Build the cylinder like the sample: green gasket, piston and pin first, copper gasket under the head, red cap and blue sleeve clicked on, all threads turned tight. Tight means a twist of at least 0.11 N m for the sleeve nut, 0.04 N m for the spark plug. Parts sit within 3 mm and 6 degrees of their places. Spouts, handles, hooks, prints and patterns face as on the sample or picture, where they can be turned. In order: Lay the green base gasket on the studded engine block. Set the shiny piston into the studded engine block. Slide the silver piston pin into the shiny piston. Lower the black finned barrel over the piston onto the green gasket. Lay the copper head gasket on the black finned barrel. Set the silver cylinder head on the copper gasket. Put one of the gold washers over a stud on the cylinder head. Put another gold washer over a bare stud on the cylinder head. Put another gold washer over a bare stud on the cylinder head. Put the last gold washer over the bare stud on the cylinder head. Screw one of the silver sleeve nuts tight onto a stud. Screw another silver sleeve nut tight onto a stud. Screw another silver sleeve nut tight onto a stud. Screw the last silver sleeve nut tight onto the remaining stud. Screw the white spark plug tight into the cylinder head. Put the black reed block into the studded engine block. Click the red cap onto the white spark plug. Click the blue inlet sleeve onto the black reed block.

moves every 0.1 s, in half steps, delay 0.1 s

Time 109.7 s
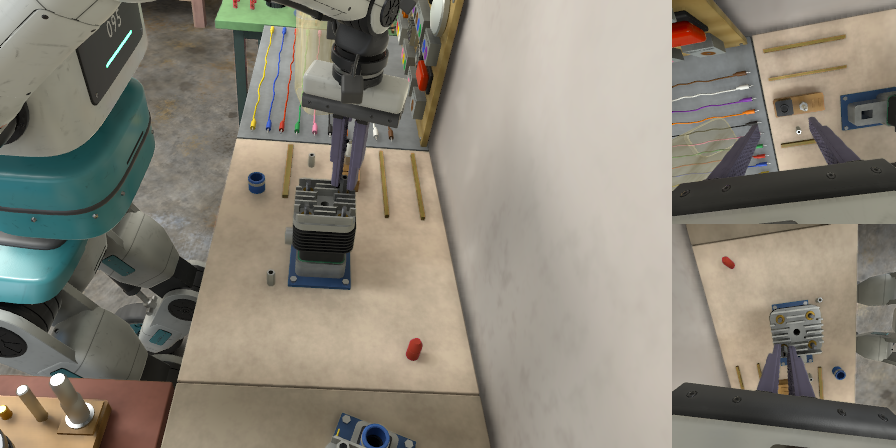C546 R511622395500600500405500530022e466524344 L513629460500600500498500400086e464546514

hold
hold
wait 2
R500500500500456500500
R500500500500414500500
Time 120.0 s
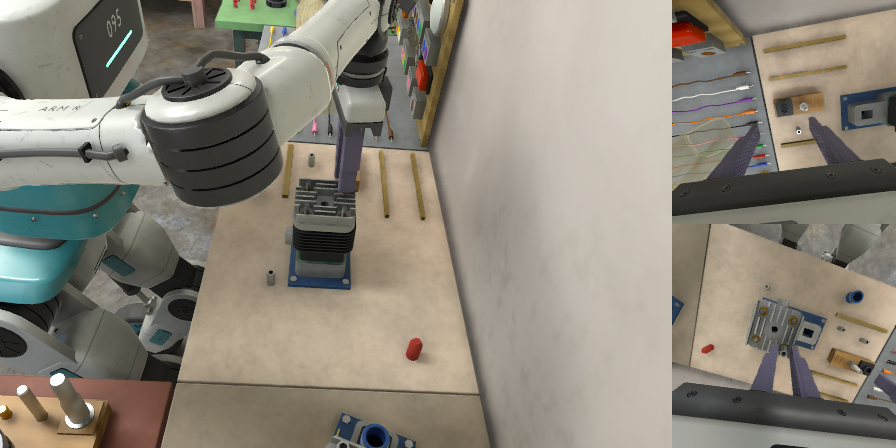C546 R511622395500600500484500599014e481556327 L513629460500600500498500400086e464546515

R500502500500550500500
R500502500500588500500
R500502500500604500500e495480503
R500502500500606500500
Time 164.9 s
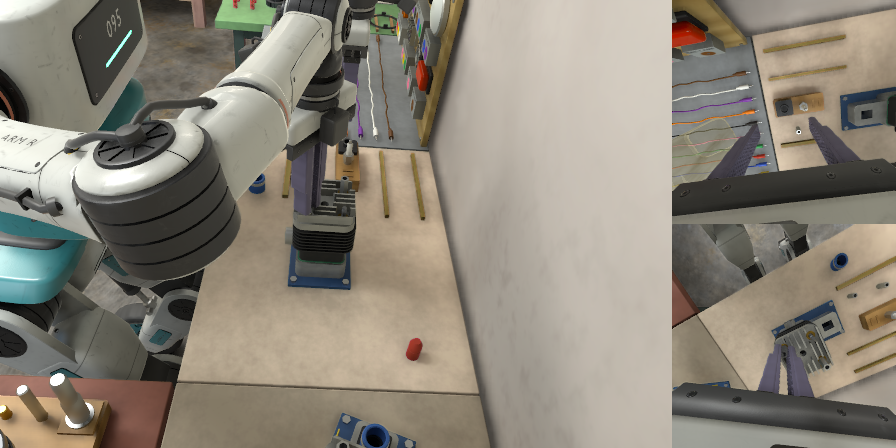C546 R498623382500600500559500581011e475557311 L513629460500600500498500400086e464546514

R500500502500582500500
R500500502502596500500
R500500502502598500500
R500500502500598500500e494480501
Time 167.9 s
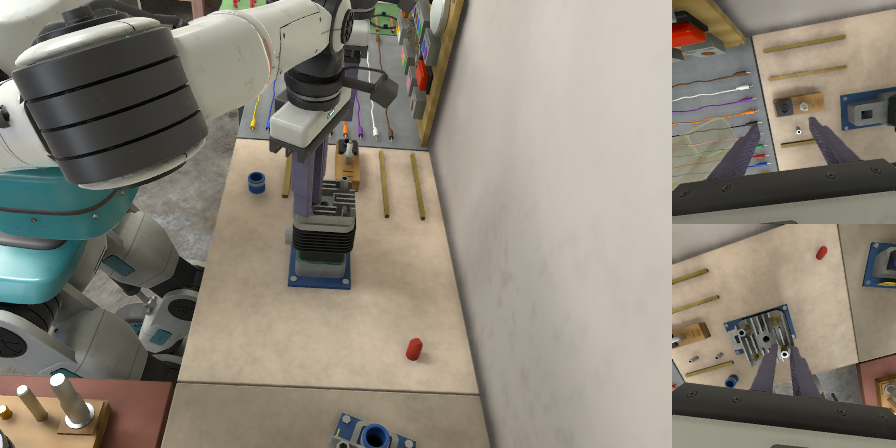C546 R498623382500600500457500410022e470541314 L513629460500600500498500400086e464546515

R499490496 L497496497500490500500
R499472494500496500500 L493488487500472500500
R493462481500490500500 L486488479500454500500
R488462460500480500500e471488464 L483496473500438500500
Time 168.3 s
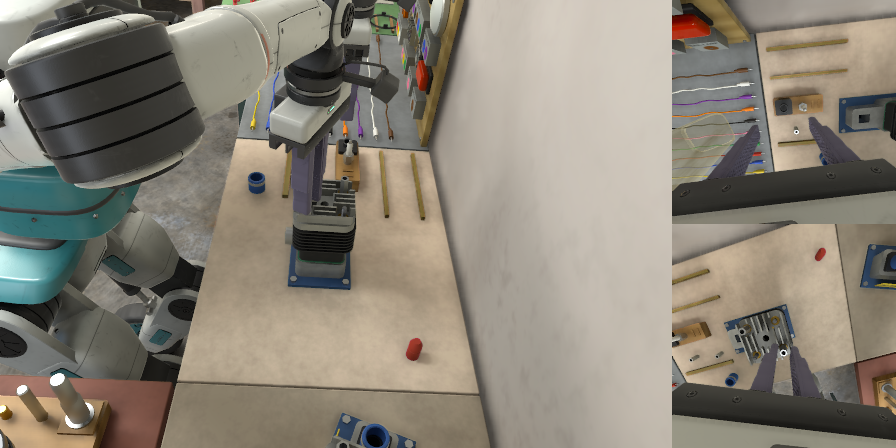C546 R498620382500600500458500409022e469540314 L513627459500600500508500400086e464545514

R487472446500472500500 L481506472500430500460e502480483
R483486438500468500500 L480510470500430500460e503478481
R482496434500468500500 L480512470500430500460e503482481
R482502434500468500500 L480516470498428500500e509496485
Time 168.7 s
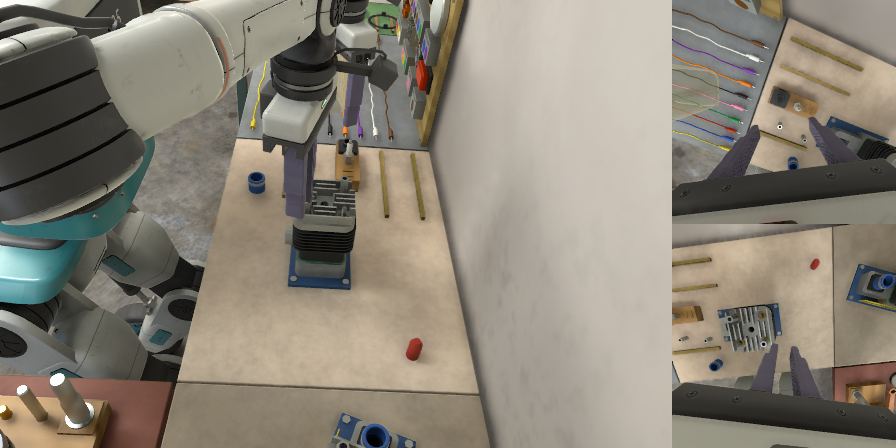C546 R495614371500600500477500403022e462540303 L508628452500600501556500417086e465541510

R482506434498466500500 L480518470498428499460e512504489
R482510434498466500500 L480520470500428498480
R482514436498466500500 L480520470500428500500
R482516434499468502500 L482522469498428500500
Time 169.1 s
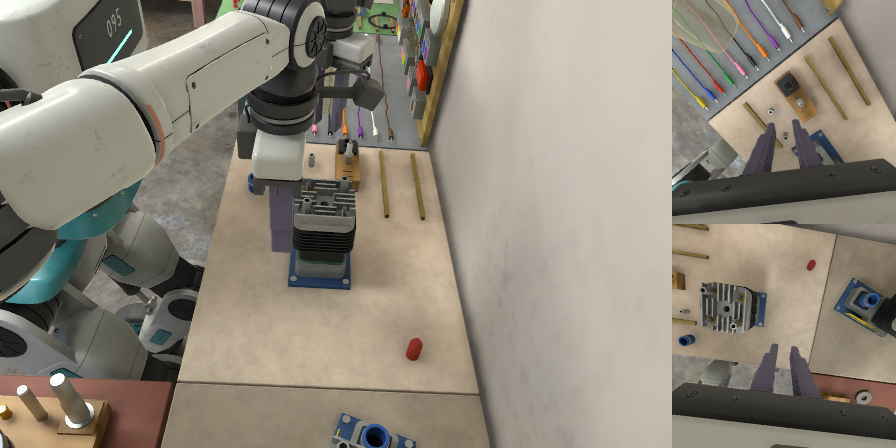C546 R490615356501600500503500400022e453546291 L504632446500600500591500459029e467540506

R482516434500468502500 L480526470498428500500e514506482
R482518434500466500500 L480528470500428500500e518508479
R482522434498466500500 L480532470500430500500e516500471
R482524434498466500500 L481540472500430500500e517500467
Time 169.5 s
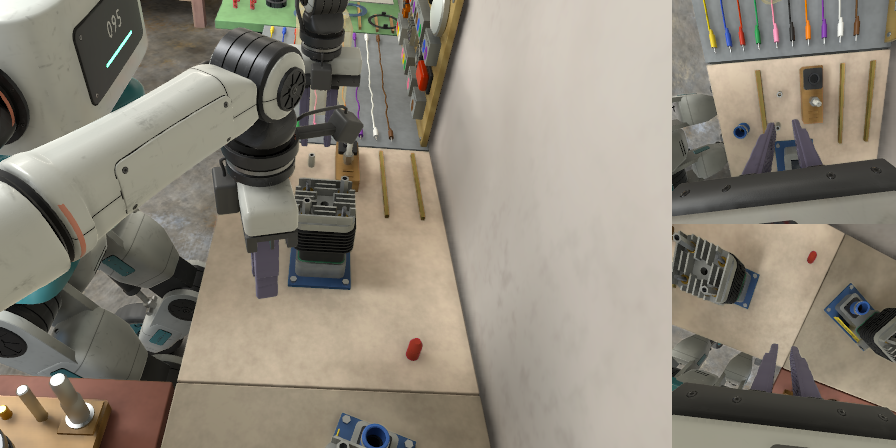C546 R486619341500600501528500404022e442554280 L500638439500600500599500513029e470539501

R482524436500468500500 L484544475498438500500e521516476
R482526436498468500500 L487544482498456500500e521526486
R484526444498470500500 L493534489500476498500e514518490
R487526456500478500500 L497514497500490500500
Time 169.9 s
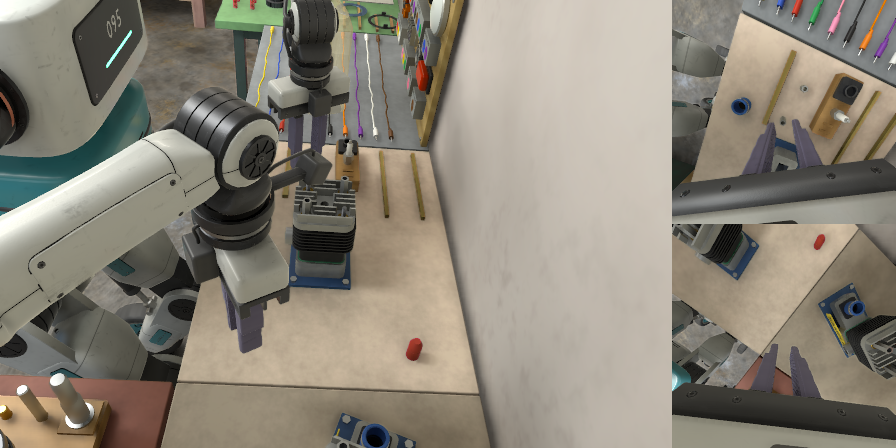C546 R482625327500600500552500414022e430563273 L496647434500600500584500555029e475542495

R493518473500486500500 L500502498
R498508490
hold
hold
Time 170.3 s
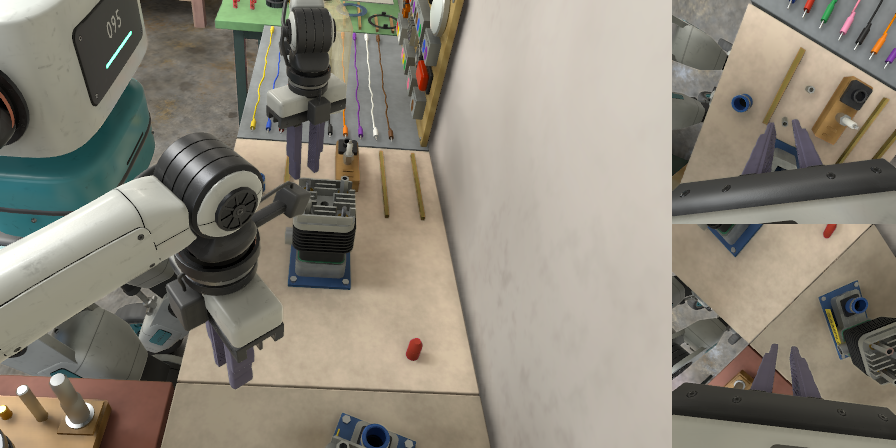C546 R480629320500600500561500421022e424568271 L496649433500600500581500559029e476543494

hold
L500516500500496500500
L502532500500494500500e512524499
L502534500500496500500e514532505
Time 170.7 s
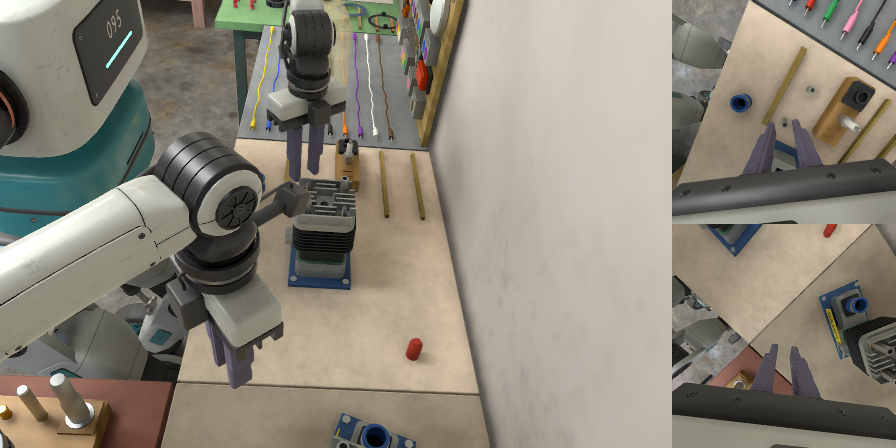C546 R480629320500600500561500421022e424568271 L496653433500600500580500560029e477546494

L500526500e510526506
L500514500e505514503
hold
hold
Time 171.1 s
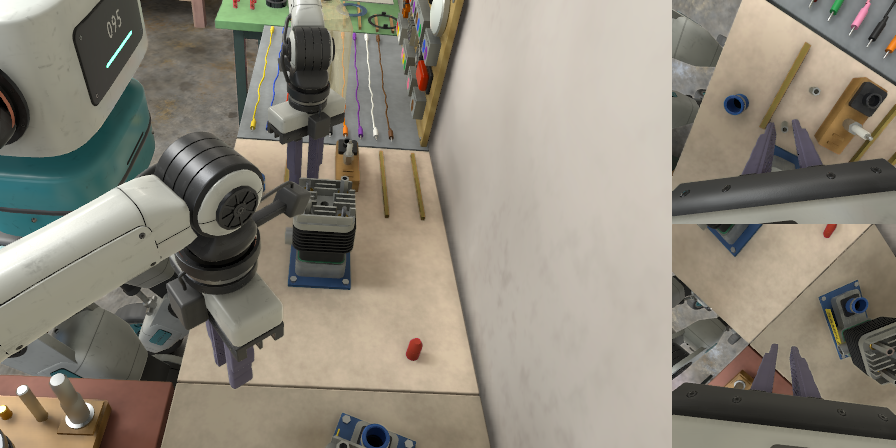C546 R480629320500600500561500421022e424568271 L496656433500600500579500561029e478550495

L500500500500500498471
L500502500
L500502502
hold
hold
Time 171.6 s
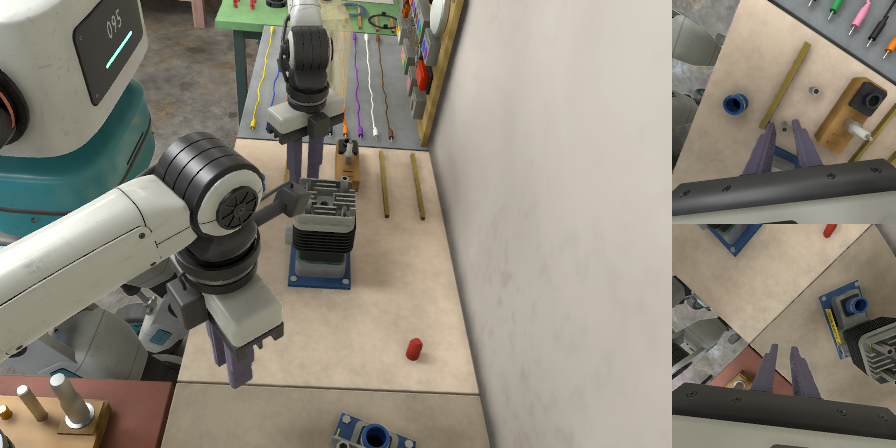C546 R480629320500600500561500421022e424568271 L496656433500600500579500561021e478550495

hold
hold
hold
L499480496500494502500
L500454492500486500500
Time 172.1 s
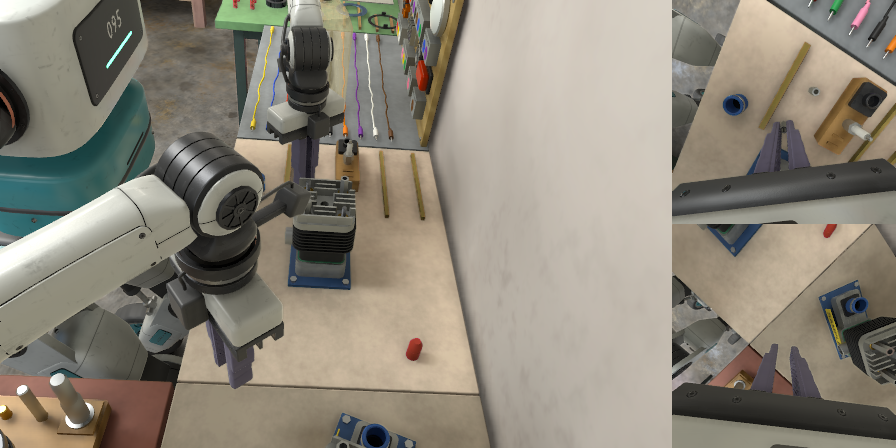C546 R480629320500600500561500421022e424568271 L496656433500600500579500562010e478550495

L502434481500468500500
L501426471500450500500
L503428462500438500500
L503436460500434500500e489456464
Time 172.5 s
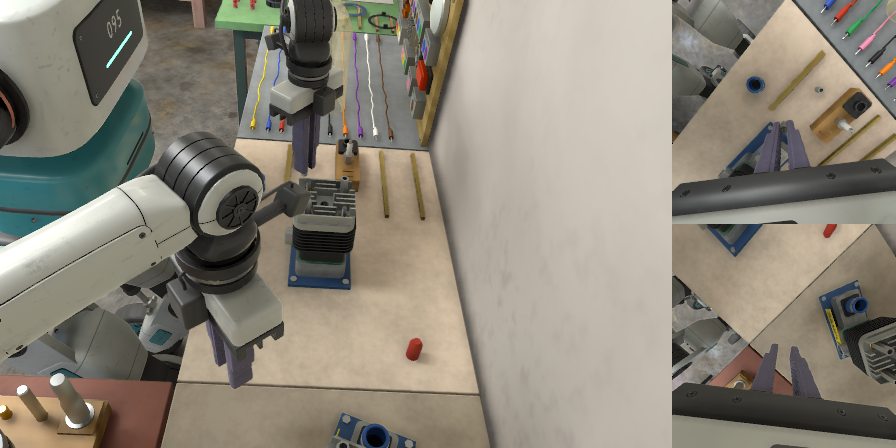C546 R480629320500600500561500421022e424568271 L496641428501600500557500582010e476543494

L503444460500432502500e490458459
L503450460500432500500e490462459
L503454460500432500500e488466460
L503456460500430500500
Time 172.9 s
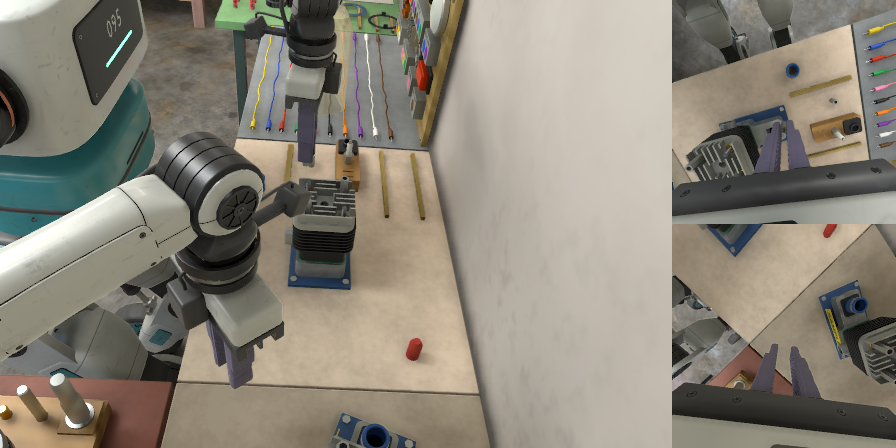C546 R480629320500600500561500421022e424567271 L496629419500600500508500600010e473533485

L502460458498430500500
L503464460500430500500
L503466460500430500500
L503468460500432500500
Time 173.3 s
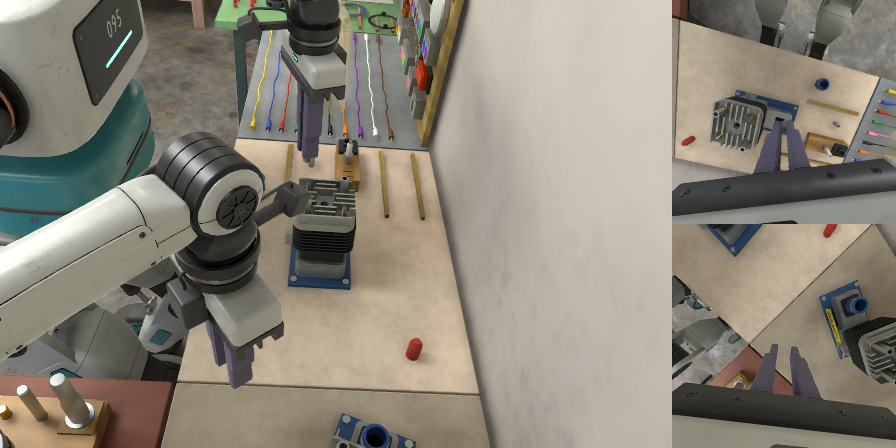C546 R480629320500600500561500421022e424568271 L497620410500600500455499589010e470527476

L503472460500432500500
L503478460500430498500
L503484460500430498500
L503494462498436500500
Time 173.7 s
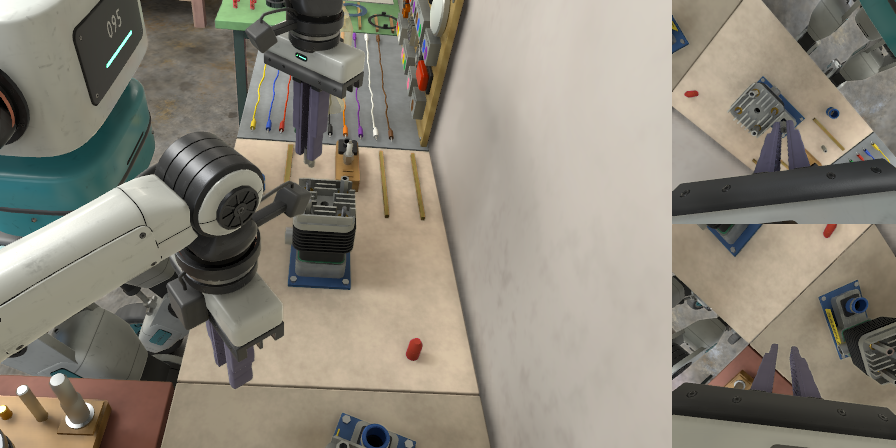C546 R480629320500600500561500421022e424568271 L497614401500600501416500554010e466522465

L501510471498452500500
L502522483500472500500
L501516494500488500500
hold
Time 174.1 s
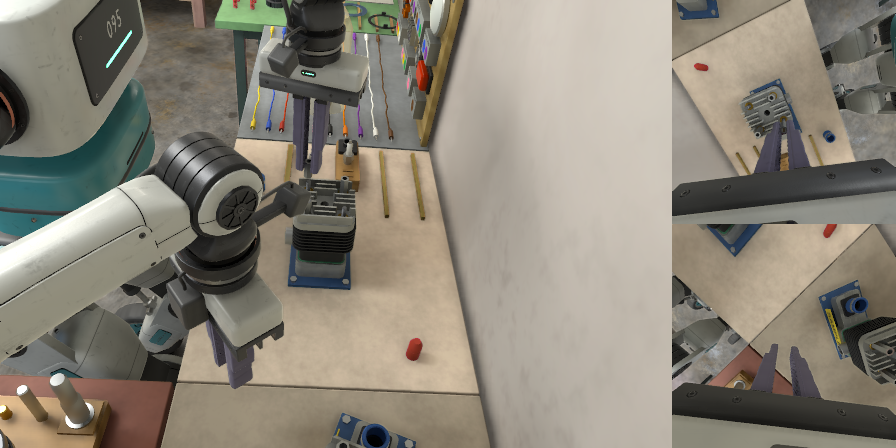C546 R480629320500600500561500421022e424568271 L498616395500600500403500525010e465521457

hold
L500500502500500500500
hold
L500504500
L502508501
